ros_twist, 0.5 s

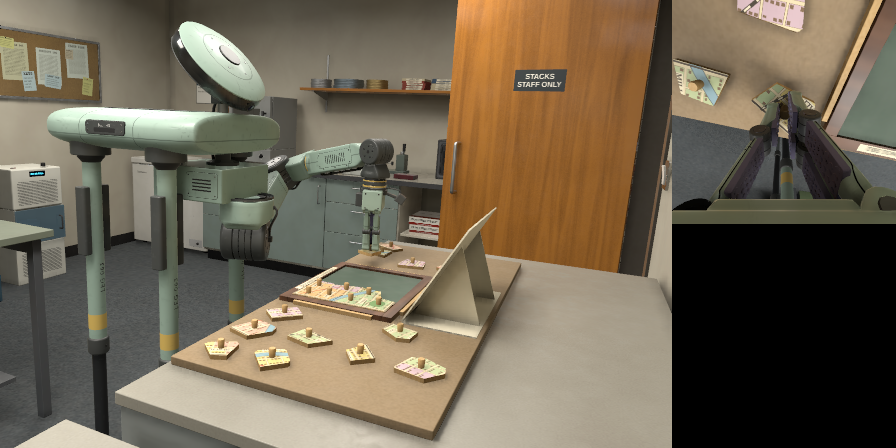R 467 240 70, 0 0 -100, 23 -97 0, 8. Base. Camera 950 -1096 403, -40 90 -20, 91 41 4

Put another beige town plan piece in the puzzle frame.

twist: {linear: {x: 0.073, y: -0.131, z: 0.031}, angular: {x: 0.01, y: 0.00, z: -1.17}}
gripper: {position: 0.000}
cmd_vel: {linear: {x: 0.000, y: 0.000}, angular: {z: 0.000}}
